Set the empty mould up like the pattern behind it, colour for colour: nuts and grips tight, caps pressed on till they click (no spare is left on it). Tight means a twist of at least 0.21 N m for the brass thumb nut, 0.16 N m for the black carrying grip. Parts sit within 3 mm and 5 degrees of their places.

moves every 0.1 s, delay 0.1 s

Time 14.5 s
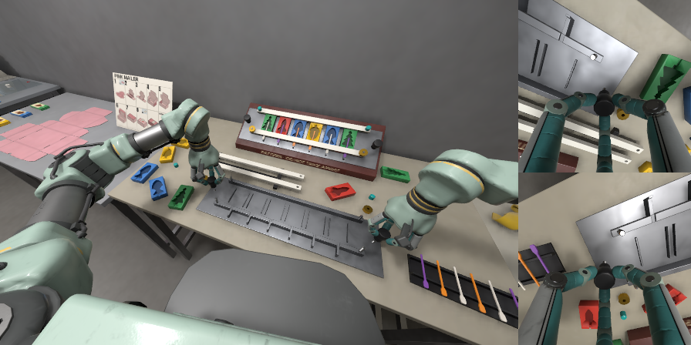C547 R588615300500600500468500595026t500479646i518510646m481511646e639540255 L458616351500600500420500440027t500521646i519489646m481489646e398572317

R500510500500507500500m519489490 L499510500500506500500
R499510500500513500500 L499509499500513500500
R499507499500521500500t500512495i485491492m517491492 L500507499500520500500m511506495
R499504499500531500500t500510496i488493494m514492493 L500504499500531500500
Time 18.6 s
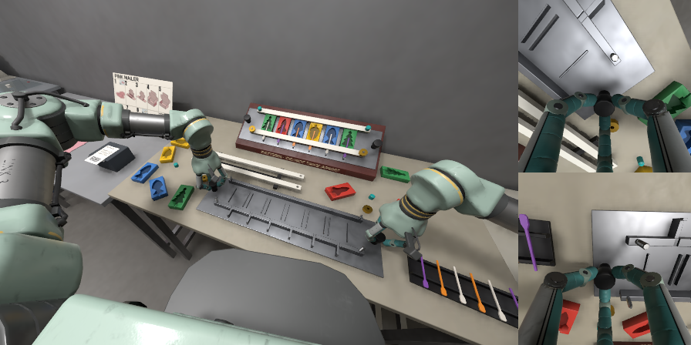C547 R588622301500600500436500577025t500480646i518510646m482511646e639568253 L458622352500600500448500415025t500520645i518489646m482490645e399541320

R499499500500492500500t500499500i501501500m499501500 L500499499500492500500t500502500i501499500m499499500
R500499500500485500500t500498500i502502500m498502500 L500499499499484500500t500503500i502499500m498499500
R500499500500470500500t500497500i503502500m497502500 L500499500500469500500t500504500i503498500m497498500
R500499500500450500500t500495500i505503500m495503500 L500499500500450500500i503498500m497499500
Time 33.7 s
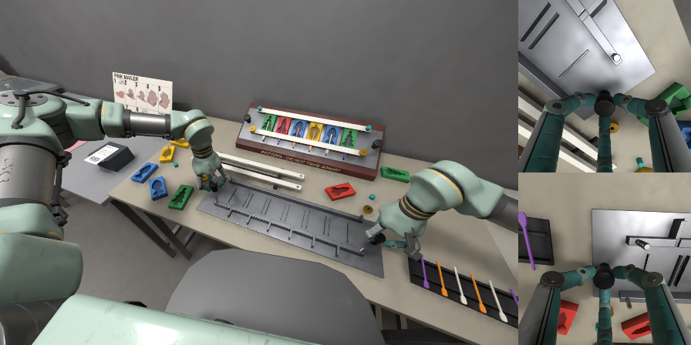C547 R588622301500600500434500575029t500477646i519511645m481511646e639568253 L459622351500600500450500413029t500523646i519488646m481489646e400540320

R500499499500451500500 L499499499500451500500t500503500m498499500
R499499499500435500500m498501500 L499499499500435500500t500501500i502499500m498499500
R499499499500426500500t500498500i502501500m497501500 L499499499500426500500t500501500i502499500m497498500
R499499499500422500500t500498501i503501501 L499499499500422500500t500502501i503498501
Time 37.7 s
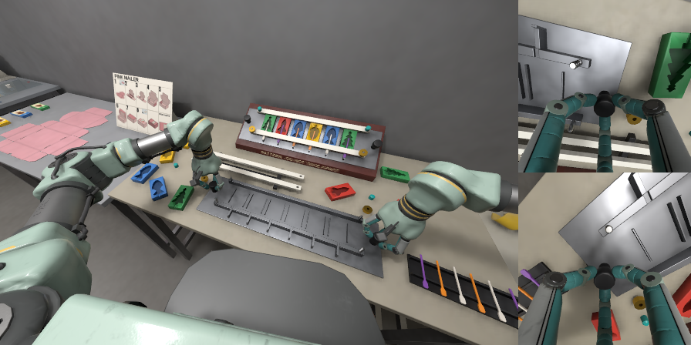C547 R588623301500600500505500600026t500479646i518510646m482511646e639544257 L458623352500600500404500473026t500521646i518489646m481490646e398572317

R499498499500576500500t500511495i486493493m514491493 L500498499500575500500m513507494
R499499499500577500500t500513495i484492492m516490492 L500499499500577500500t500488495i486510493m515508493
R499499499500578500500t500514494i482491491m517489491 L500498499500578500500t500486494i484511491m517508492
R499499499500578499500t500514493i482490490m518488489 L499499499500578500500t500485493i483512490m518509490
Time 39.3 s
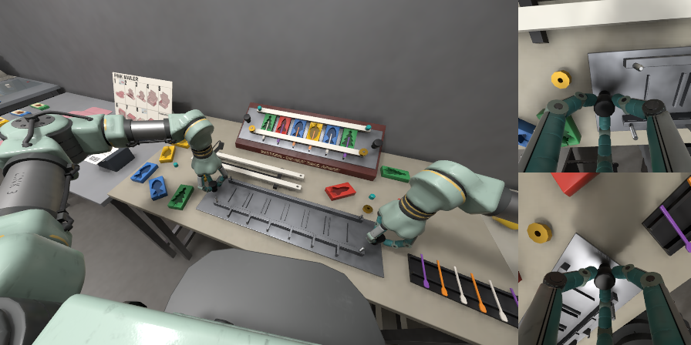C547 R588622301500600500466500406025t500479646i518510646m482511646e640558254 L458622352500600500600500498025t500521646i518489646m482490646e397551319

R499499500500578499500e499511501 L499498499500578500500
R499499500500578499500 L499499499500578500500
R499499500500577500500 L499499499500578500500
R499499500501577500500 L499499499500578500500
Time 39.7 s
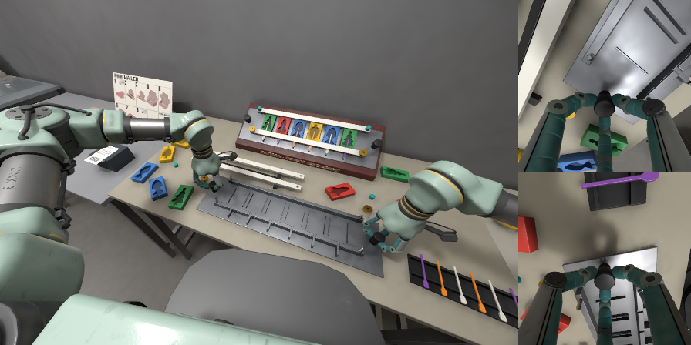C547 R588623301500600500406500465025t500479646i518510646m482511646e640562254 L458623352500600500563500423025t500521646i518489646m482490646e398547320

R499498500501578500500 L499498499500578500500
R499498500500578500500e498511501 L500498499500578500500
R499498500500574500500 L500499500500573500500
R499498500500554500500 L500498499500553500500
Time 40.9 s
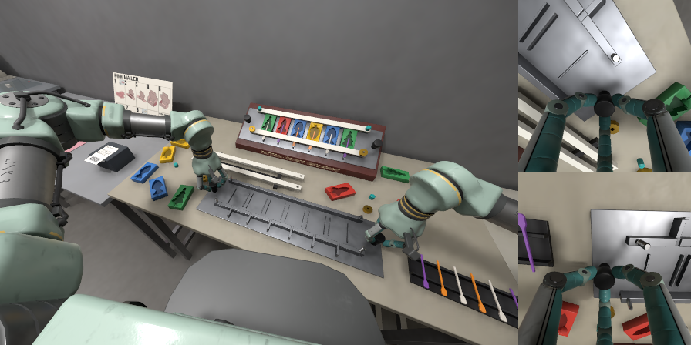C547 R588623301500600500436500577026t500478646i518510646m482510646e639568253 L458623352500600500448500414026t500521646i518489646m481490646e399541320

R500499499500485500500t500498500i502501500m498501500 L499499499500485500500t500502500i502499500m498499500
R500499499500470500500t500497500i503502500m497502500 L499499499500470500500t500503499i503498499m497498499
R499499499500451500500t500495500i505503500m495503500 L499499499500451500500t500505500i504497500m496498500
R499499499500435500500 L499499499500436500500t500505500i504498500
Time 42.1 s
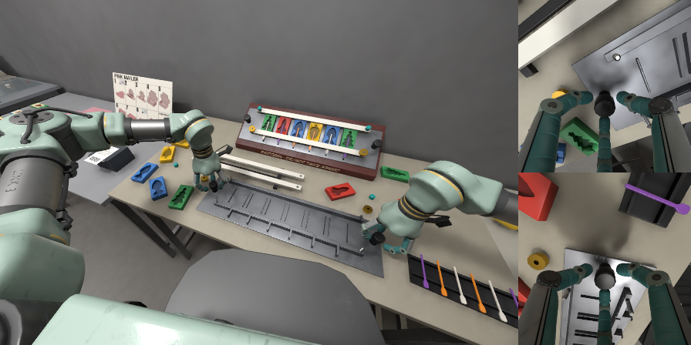C547 R588623301500600500447500415041t500471647i525514646m475514646e640560254 L458623352500600500597500476041t500528646i524486646m475486646e397549319

R500499499500422500500 L499499499501422501500
R500498499500422500500 L500499499500422501500
R500498499500423501500 L500499499500422500500
R500499499500423500500 L500499499500422500500
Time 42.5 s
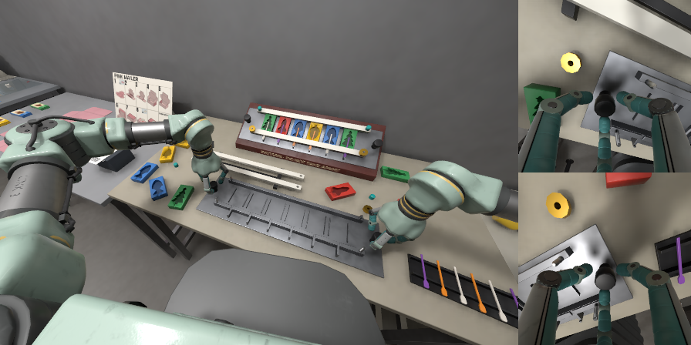C547 R588623301500600500530500405041t500471647i525514646m475514646e640556255 L458623352500600500581500559041t500528646i524486646m475486646e397553319

R500499499500423500500 L499499498500422500500
R499499499500422500500e499488505 L499499499500423500500
R499498499500422500500 L499499499501423500500
R499498499500422500500 L500499499500422500500
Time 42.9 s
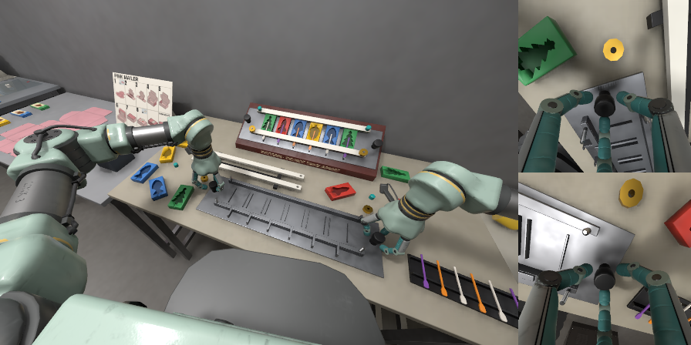C547 R588623301500600500592500461041t500471647i525514646m475514646e640553255 L458623351500600500507500600041t500528646i524486646m475486646e396559318

R500499499500422500500 L500499499500422500500
R500499499500422500500 L500499499500422500500
R500499499500422500500 L500499499500422501500
R500498499500422500500e496487506 L500499499500422500500
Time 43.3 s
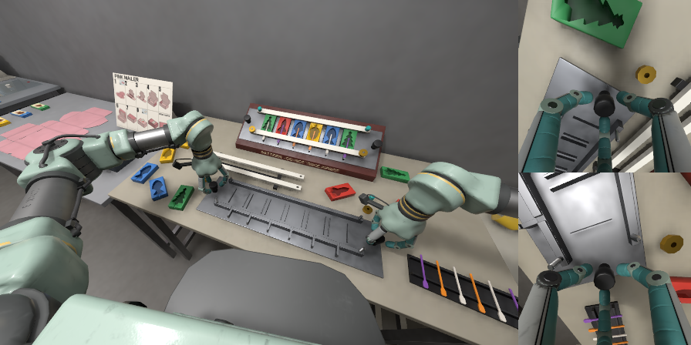C547 R588623301500600500589500546041t500471647i525514646m475514646e640549256 L458623352500600500428500569041t500529646i524486646m475486646e396564318

R499498499500422500500 L500499499500422500500
R499499499500422500500 L499499499500422500500
R499499499500422500500 L499499499500423500500
R500499499500435500500 L500499499500435500500
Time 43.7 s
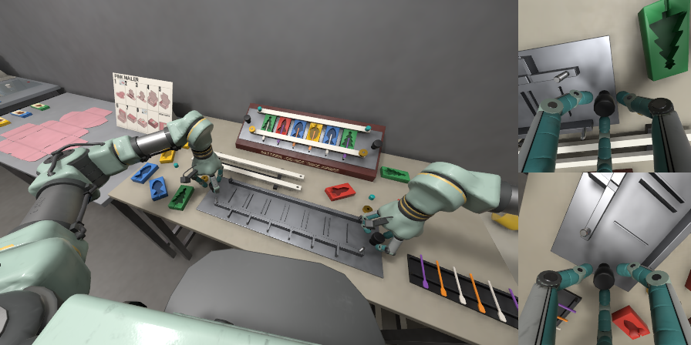C547 R588623301500600500522500598041t500471647i525514646m475514646e639545256 L458623352500600500401500489041t500529646i524486646m475486646e397570317

R500498499500459500500 L500499499500458500500
R500499499500481500500
hold
hold
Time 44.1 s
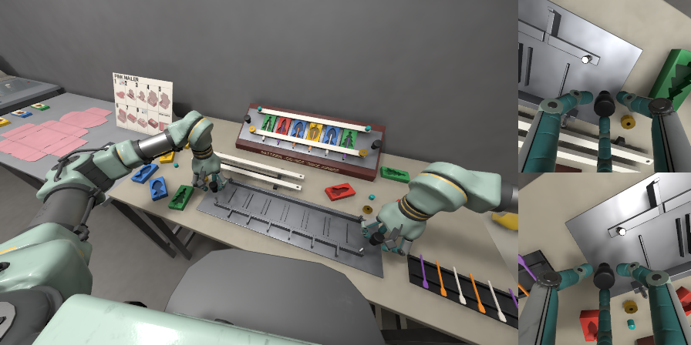C547 R588623301500600500476500597041t500471647i525514646m475514646e639543257 L458623352500600500416500445041t500528646i524486646m475486646e398574317

hold
R499498499500501500500t500505500i497499500m503498500 L500498499500502500500t500497500i497501500m503502500
R500498499500503500500t500511500i491495500m509495500 L500498499500504500500t500489500i491505500m509505500
R500498499500505500500t500504499i495497499m505497499 L500498499500505500500t500497499i496502499m505503498
R500499499500508500500t500501500i498499500m502499500 L499499499500507500500t500499500i499501500m502501500
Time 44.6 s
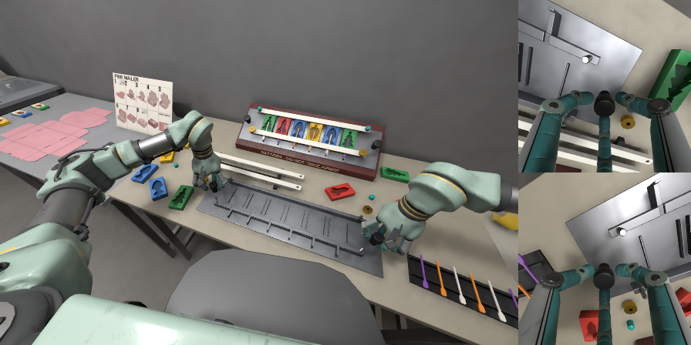C547 R588623301500600500476500597033t500476647i522513646m478513647e639543257 L458623352500600500416500446034t500524646i521487646m478487647e398574317

R499499500500515500500t500503499i498499499m502499499 L499499499500515500500t500498499i498501499m503502499
R499499499500526500500t500510497i491495497m509494497 L499499499500526500500t500491497i490506496m510506496
R499499499500544500500t500515494i484491492m516490492 L499499499500544500500t500486495i484510492m516509492
R499499499500559500500t500515494i484491492 L499499499500560500500m516508492
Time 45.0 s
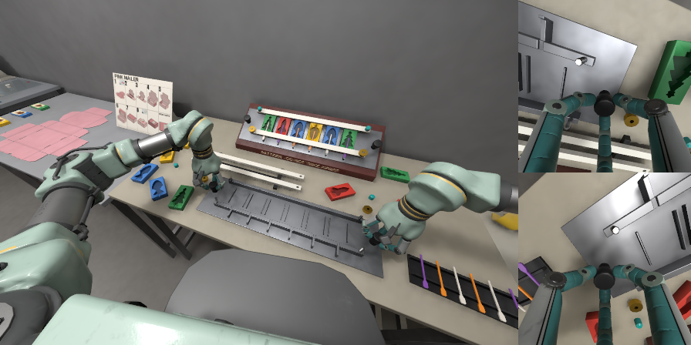C547 R588623301500600500491500600028t500478647i519510646m481511646e639544257 L458623352500600500409500459027t500522646i519488646m481490646e398573317

R499499499500570500500m515490492 L499499499500570500500m516508492
R499498499500575500500t500515493m516490491e500509500 L500499499500575500500t500488495i485510492m517508492
R499498500500576500500t500516493i483490491m518488490 L500499499500576499500t500486494i483512491m518509490
R499498500500576499500 L500499499500576499500
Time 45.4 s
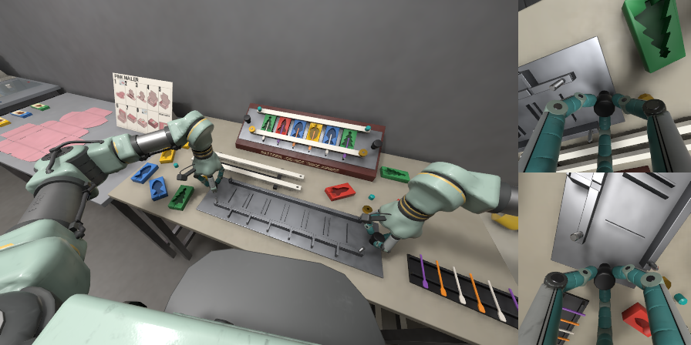C547 R588623301500600500558500582026t500479647i518510646m482511646e639547256 L458623352499600500404499528026t500521646i518488646m482490646e397568318

R499498500500576500500 L499498499500576500500
R500498500500577500500 L499499499500576500500
R500499500501577500500 L499499499500577500500
R499499500500577499500 L499499499500577500500
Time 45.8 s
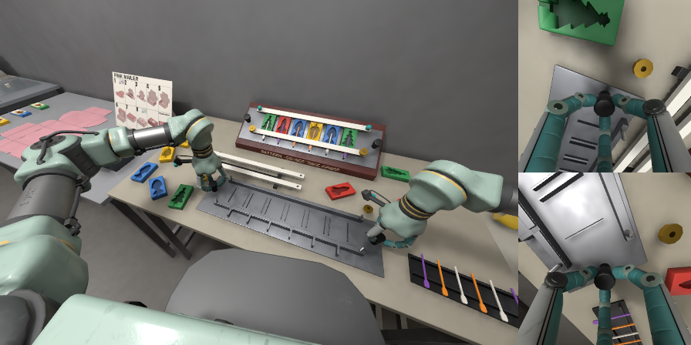C547 R588622301500600500599500511025t500479647i518511646m482511646e640550255 L458622352500600500458500591025t500521646i518489646m482490646e396561318

R499498500500576499500e500509501 L499499499500577500500
R499498500500576500500 L499499499500576500500
R500498499501577500500 L499499499500576500500
R499499499501577500500 L499499499500576500500
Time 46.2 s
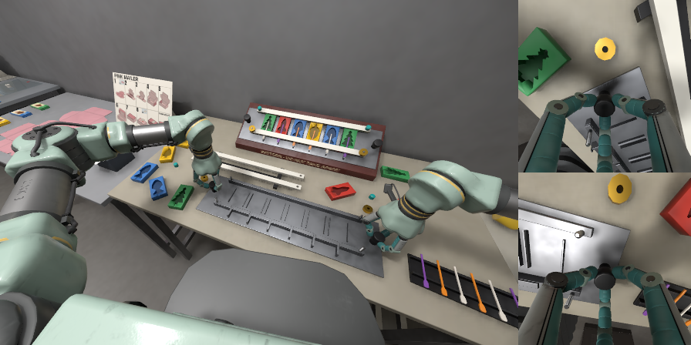C547 R588623301500600499573500432025t500480647i518511646m482511646e640554255 L458623352500600500541500591025t500521646i518489646m482490646e396557319

R499498499500577499500 L499499499500577500500
R500498500500577500500e499509501 L499499499499577500500i485513491m520506491
R500498500500577500500i480493490m513484490 L500499499499577500500
R500498499500577500500i478496490m511481491 L500498498499577500500i490516492m523501491
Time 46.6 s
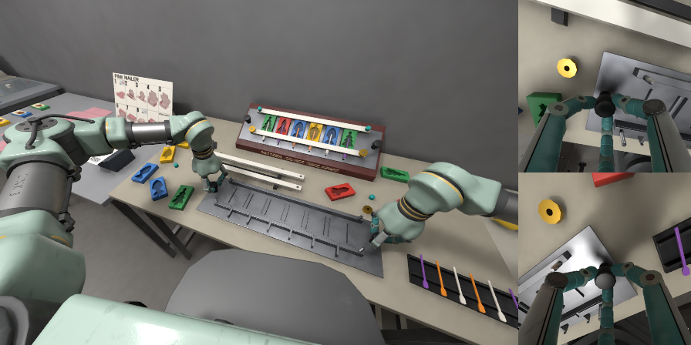C547 R588623301500600500497500400025t500480646i521506646m486515646e640558254 L458623352500600500596500529025t500521646i514486645m479494646e397552319

R500498499500577500500i476499490m509478491 L499498498500577500500i491519492m525499490
R499498499500573500500i476502490m507475490 L499498499500574499500i493524492m524495491
R498498499500554500500i478507492m505471490 L499498501500554499500i495528491m522492492
R497498501500531500500t501513494i481512495m503471492 L500498502501531499500t499487494i496530491m519489494
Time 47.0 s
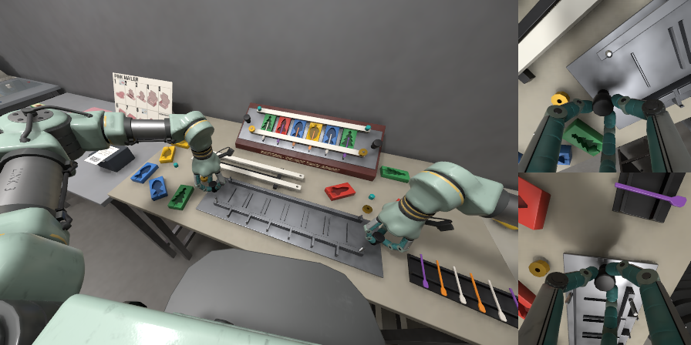C547 R588623301500600500423500436024t500481646i518499644m490520645e640561254 L458623351499600499586500448023t500519645i510479645m484500644e397548320

R497497502t501513494i484515497m501472493 Lm516490495
Rt501513494i485514497 Lt499487494m514491496
Rt501513494m499474494
Rt501512494i486514497
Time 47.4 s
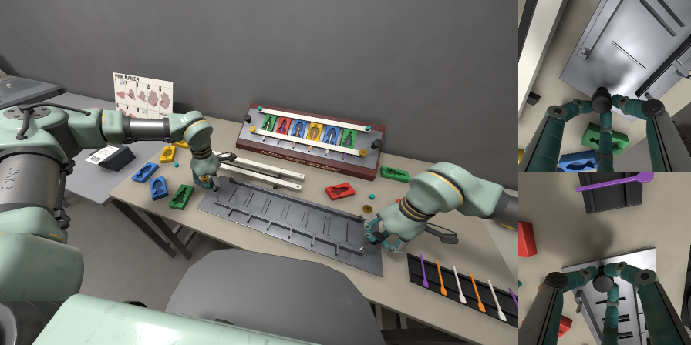C547 R588623301500600499409500458023t500480647i517498643m493520644e640562254 L457623352500600500569500428020t500519645i510480645m488495643e398546320

Rt501506497i493506499m502489497 Lt500493497i495514496m505499498
R498497503t500501500i500499500m501500500 L504497502t500500499i500500501m500501500
R498496503t500499500i501500500m498501500 Lt500502500i502500500m499500500
R498496502t500497500i501501500m496500500 L503497501500501500500t500503500i504500500m499499500
R498493501t500496499i501503499m495500500 L502492501t500503500i505500500m499498499
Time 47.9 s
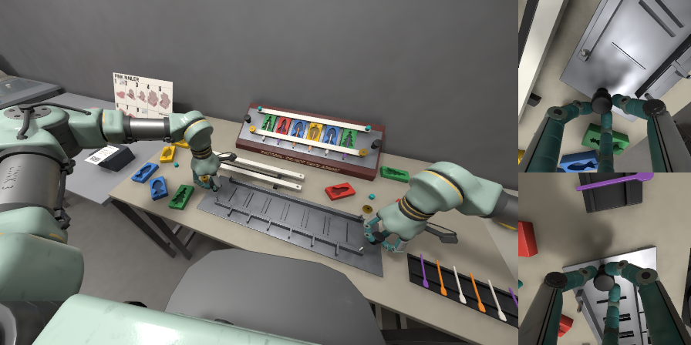C547 R588623301500600500409500459027t500478647i520498644m493522644e640562254 L458623352500600500569500427025t500521645i509477645m485495644e398546320

R499487499t500493500i504507500m491501501 L501485500t500506500i508499500m495494500
R498477500500498500500t500495500i505511501m488497502 L497472500501498500500t500506501i511504501m493491501
R498467503500495500500i505511502m489495502 L490459499501493500500i509506502m492491502
R496464516500485500500i501510502m492494502 L472457499500482500500i506506502m495495502
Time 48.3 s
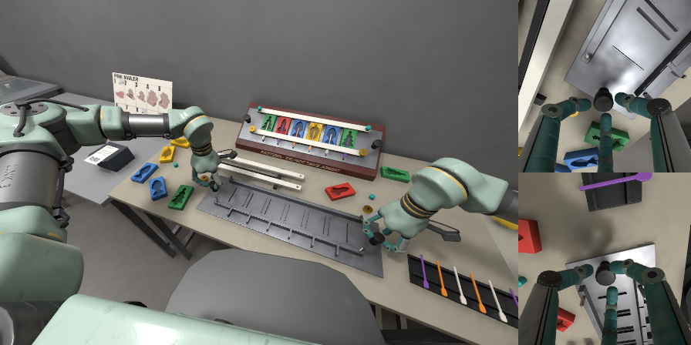C547 R588620301500600500409500459037t500472647i525505644m484522645e640561254 L458619352500600500568500427036t500527646i518478645m479490645e397544319

R492468533500469500500 L448465500500467500500t500501500i503504501m498499501
R489478550500456500500m497498500e481479545 L427478501500453500500
R487487559500447500500 L414489502500445500500
R486494563500444499500i499500500m499499500 L410496503500442500500
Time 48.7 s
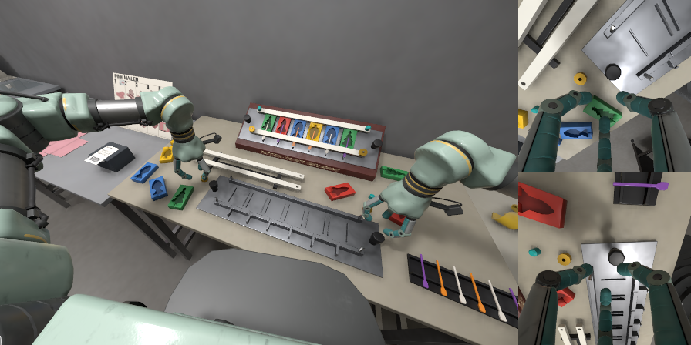C547 R586610310500600500423500436042t500471646i526514646m476516647e637555262 L445607352500600500587500450042t500529646i524485647m474485646e388539312

R487497563501443500500 L409498502500442500500
R487500562501443500500 L413498501500444500500
R488504562501443500500 L420498500500449500500
R490514554501450500500 L439498500500460501500
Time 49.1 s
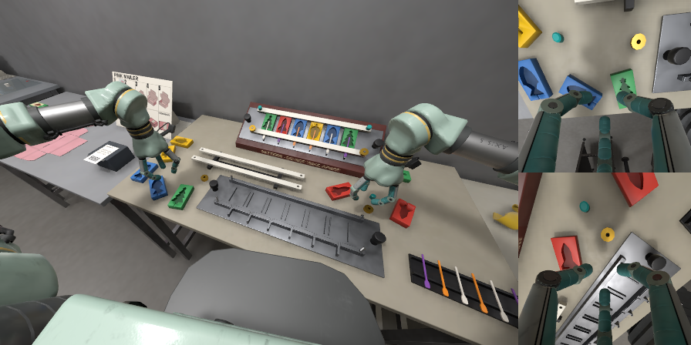C547 R582608330500600499476499403042t500471646i525514646m475515647e629549277 L416606353500600500599500513042t500529646i525485647m475486646e374542297

R493528539501463500500 L463499500500476501500
R497533522501478500500 L485499499500489501500
R500525509
hold
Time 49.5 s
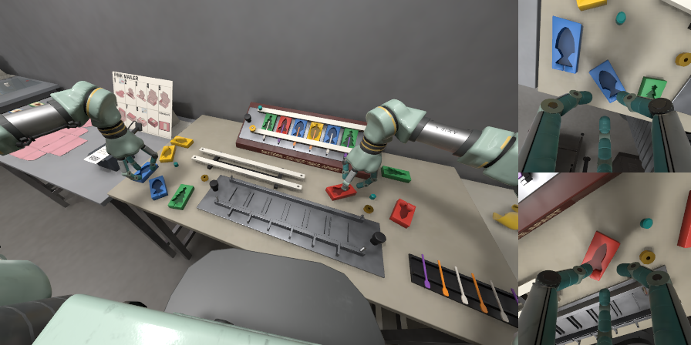C547 R580615345500600499522499402042t500471646i525514646m475515647e620550288 L401606354500600500589500546042t500529646i525485647m475486646e370544290

hold
hold
hold
R500499499
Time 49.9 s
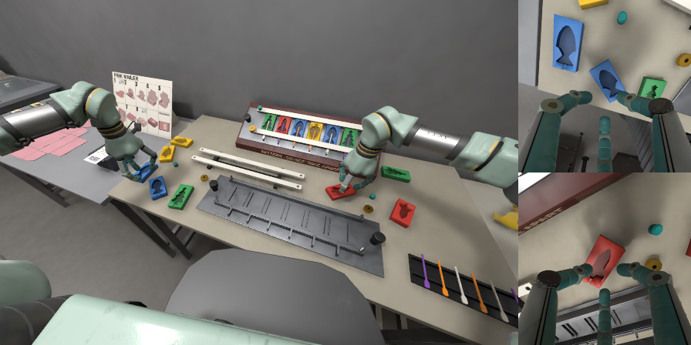C547 R579618346500600500525500403042t500471646i525514646m475515647e619552288 L400606354500600500588500547042t500529646i525485647m475486646e369544290

hold
R501499499 L502498499
R502499499 L502497499
hold
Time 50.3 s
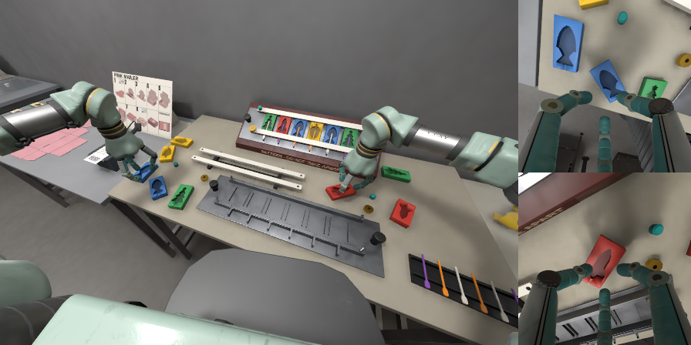C547 R580618346500600500525500403042t500471646i525514646m475515647e619552288 L401606354500600500588500547042t500529646i525485647m475486646e370544290

hold
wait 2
R500504497t500491500i508504500m493504500 L501499499
R499510496t500483500i515509500m485508500
R499516496t500482500i516509500m484509500
